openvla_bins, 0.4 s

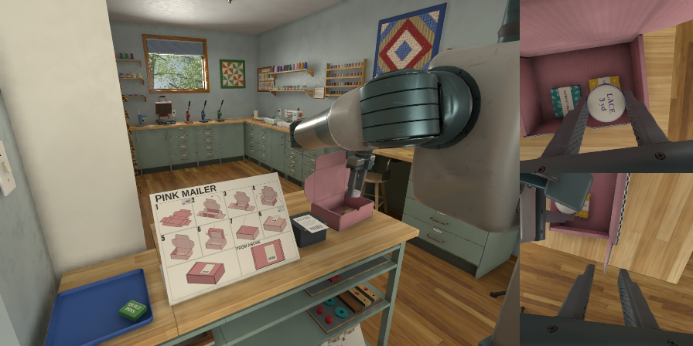R 435 -74 1237, 2 96 29, -59 -22 78, 36. L 410 83 1140, -5 92 39, 81 -19 56, 53. Base. Camera 544, -1 -95 -30

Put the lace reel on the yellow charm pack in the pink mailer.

128 128 128 128 128 128 72 129 162 134 125 129 130 99 128 128 128
